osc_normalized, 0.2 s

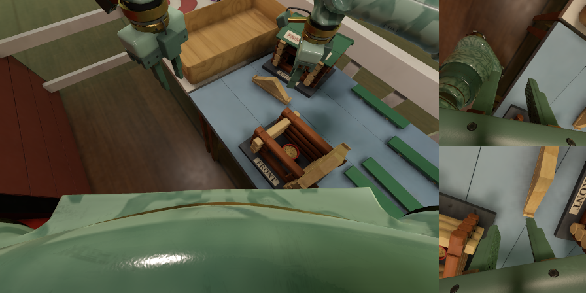R 495 -232 978, -1 0 -100, 93 -35 -1, 36. L 428 107 1050, 1 0 -100, 76 -65 0, 36. Base. Camera 133 -2 1325, 39 -1 -92, -3 -100 0

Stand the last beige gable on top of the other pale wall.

[0.083, -0.030, -0.075, -0.014, -0.004, -0.213, 0.35, 0.000, 0.000, 0.000, 0.000, 0.000, 0.000, 0.35, 0.000, 0.000, 0.000]
